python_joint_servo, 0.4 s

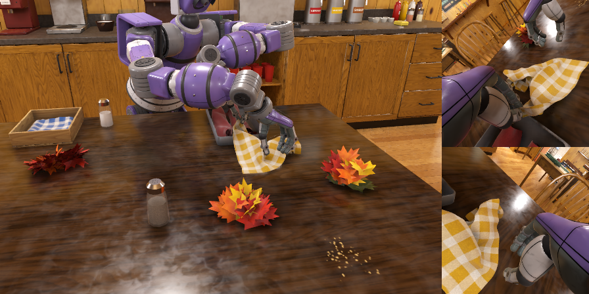R joints 115 32 -77 61 108 -67 -52, 649 -116 826, 1 1 -100, 26 96 1, 31, tips 15 24 124, 21 70 125, 4 70 125, -13 71 122. L joints 130 3 -99 112 63 -110 134, 447 -55 842, 4 3 -100, -88 -47 -5, 0, tips 16 -44 122, 22 -58 126, 4 -55 124, -12 -52 122. Torso joints 290. Base. Camera 1199 -807 1258, -67 60 -44, 67 75 0
right.servo_j([2.004, 0.553, -1.345, 1.061, 1.876, -1.171, -0.913])
right.gripper.move(0.031)
right.move_thumb(0.015, 0.024, 0.124)
right.move_index(0.021, 0.070, 0.125)
right.move_middle(0.004, 0.070, 0.125)
right.move_ring(-0.013, 0.071, 0.122)
left.servo_j([2.263, 0.061, -1.721, 1.960, 1.108, -1.913, 2.340])
left.gripper.move(0.000)
left.move_thumb(0.016, -0.044, 0.122)
left.move_index(0.022, -0.058, 0.126)
left.move_middle(0.004, -0.055, 0.124)
left.move_ring(-0.012, -0.052, 0.122)
torso.move(0.290)
base.move(0.000, 0.000, 0.000)

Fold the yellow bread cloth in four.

right.servo_j([2.015, 0.577, -1.386, 1.109, 1.889, -1.135, -0.877])
right.move_index(0.021, 0.069, 0.125)
right.move_middle(0.004, 0.069, 0.125)
right.move_ring(-0.012, 0.071, 0.122)
left.servo_j([2.293, 0.059, -1.746, 1.983, 1.159, -1.907, 2.406])
left.move_thumb(0.018, -0.058, 0.116)
left.move_index(0.020, -0.045, 0.121)
left.move_middle(0.004, -0.051, 0.122)
torso.move(0.292)
